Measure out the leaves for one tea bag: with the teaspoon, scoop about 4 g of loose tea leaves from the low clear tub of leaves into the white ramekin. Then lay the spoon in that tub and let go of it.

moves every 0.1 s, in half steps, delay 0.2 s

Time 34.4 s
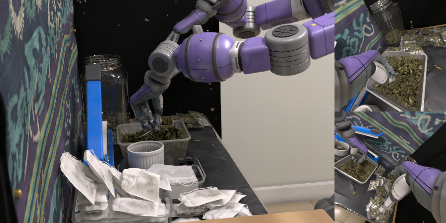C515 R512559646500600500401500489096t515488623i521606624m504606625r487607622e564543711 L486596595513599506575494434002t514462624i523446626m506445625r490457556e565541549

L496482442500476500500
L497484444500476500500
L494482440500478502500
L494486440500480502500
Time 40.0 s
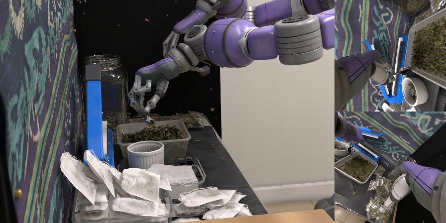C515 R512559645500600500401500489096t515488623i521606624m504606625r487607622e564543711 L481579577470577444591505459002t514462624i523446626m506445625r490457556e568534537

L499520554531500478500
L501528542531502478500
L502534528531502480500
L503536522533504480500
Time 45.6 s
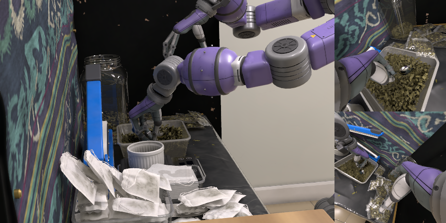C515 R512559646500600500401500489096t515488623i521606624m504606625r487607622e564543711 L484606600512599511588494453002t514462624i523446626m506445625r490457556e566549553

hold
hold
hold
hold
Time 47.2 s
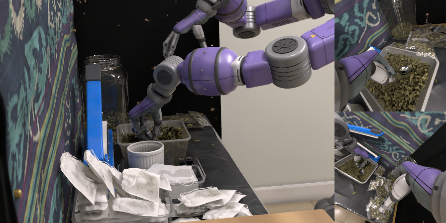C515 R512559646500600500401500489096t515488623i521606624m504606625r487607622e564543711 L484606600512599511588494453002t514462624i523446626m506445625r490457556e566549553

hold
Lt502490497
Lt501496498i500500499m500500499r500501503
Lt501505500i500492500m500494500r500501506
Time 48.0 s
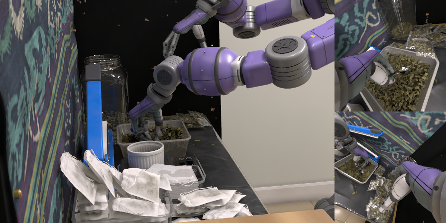C515 R512559646500600500401500489096t515488623i521606624m504606625r487607622e564543711 L484606600512599511588494453016t515468624i524437626m506438625r490459564e566549553

hold
L500494500
L500478500
L502458500t500503500i500497500m500497500
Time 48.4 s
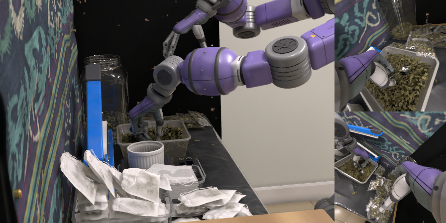C515 R512559646500600500401500489096t515488623i521606624m504606625r487607622e564543711 L484606600512599511588494453022t515472624i524435625m507435625r490460566e566549553

L506444500e497472478
L510434501t500504500i500497500m500497500e496466474
L514426501t500507500i500493500m500493500
L520418505t500503500i500497500m500497500
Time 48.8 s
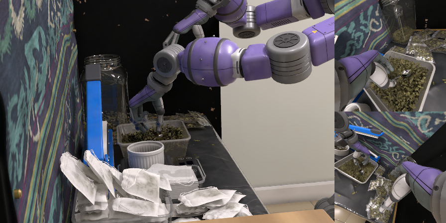C515 R512559646500600500401500489096t515488623i521606624m504606625r487607622e564543711 L484597600512599511588495453027t515474624i524432625m507432625r490460566e566546550

L520416503t500507500i500493500m500493500
L520414503t500503500i500498500m500498500
L520416503t500507500i500493500m500493500
L518430503t500511500i500489500m500489500
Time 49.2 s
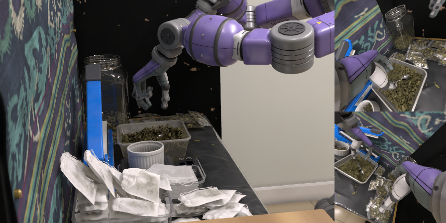C515 R512559646500600500401500489096t515488623i521606624m504606625r487607622e564543711 L488580600512599511588495453040t515480624i524426626m507426626r490460566e566539544

L510460501i500490500
hold
hold
hold
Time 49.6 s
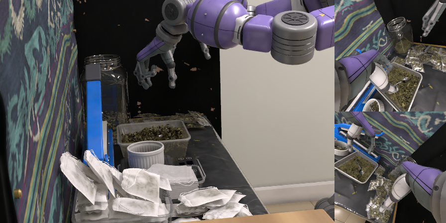C515 R512559646500600500401500489096t515488623i521606624m504606625r487607622e564543711 L491568601512599511588495453061t514491624i524415626m507415626r490460566e566534541

hold
hold
L500502502
hold
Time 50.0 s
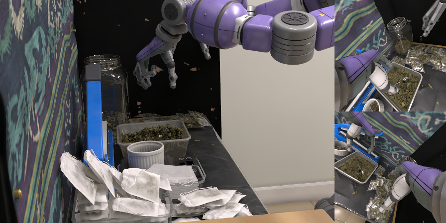C515 R512559646500600500401500489096t515488623i521606624m504606625r487607622e564543711 L491568601512599511588494453063t514492624i524414626m507414625r490460566e566533541

L500500502
hold
hold
hold
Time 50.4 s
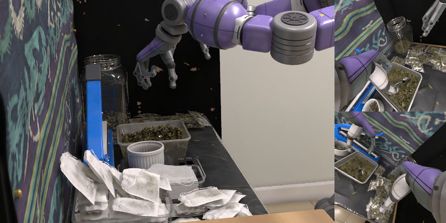C515 R512559646500600500401500489096t515488623i521606624m504606625r487607622e564543711 L491568601512599511588494453063t514492624i524414626m507414625r490460566e566534541

hold
hold
hold
hold
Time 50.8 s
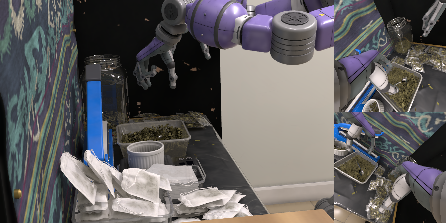C515 R512559646500600500401500489096t515488623i521606624m504606625r487607622e564543711 L491568601512599511588494453063t514492624i524414626m507414625r490460566e566534541

hold
hold
hold
hold
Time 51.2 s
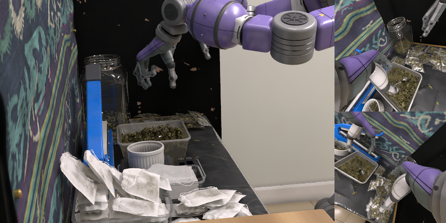C515 R512559646500600500401500489096t515488623i521606624m504606625r487607622e564543711 L491568601512599511588494453063t514492624i524414626m507414625r490460566e566534541

hold
hold
hold
hold
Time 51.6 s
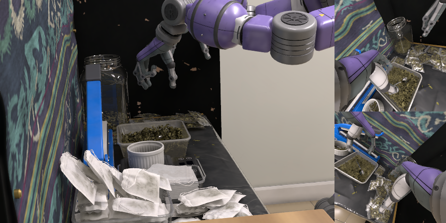C515 R512559646500600500401500489096t515488623i521606624m504606625r487607622e564543711 L491568601512599511588494453063t514492624i524414626m507414625r490460566e566534541

hold
hold
hold
hold
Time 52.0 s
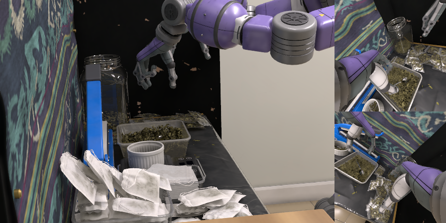C515 R512559646500600500401500489096t515488623i521606624m504606625r487607622e564543711 L491568601512599511588494453063t514492624i524414626m507414625r490460566e566534541

done
